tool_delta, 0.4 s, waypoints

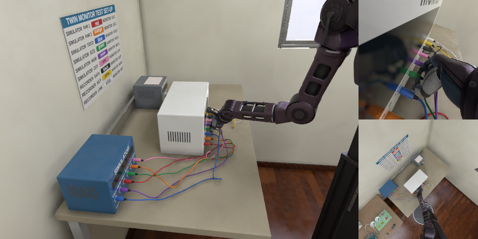R 121 623 980, -42 91 1, 16 7 98, 1, tips 14 30 90, 15 49 92, 5 38 53, -8 35 48, -18 35 43. Base. Camera 666, -2 49 87, 100 4 0

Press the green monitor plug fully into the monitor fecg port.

R506500501496503497499t504519488i504481487m500500500r499501499l500499501 B500500500
